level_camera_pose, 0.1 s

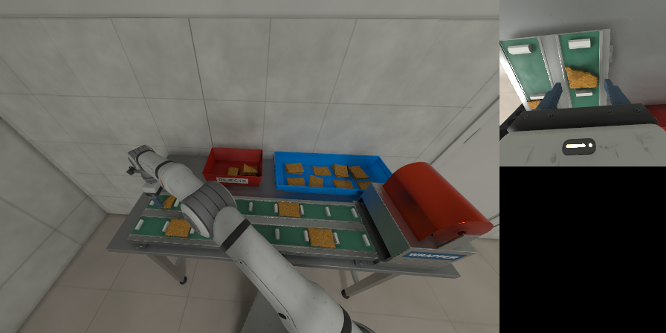R -370 599 439, 0 100 -1, 7 1 100, 82. Base. Head 29 44. Camera 686, 0 69 72, 100 0 0
R407650360500600499507501600082 B500500500 E500500

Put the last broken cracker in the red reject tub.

R407654359
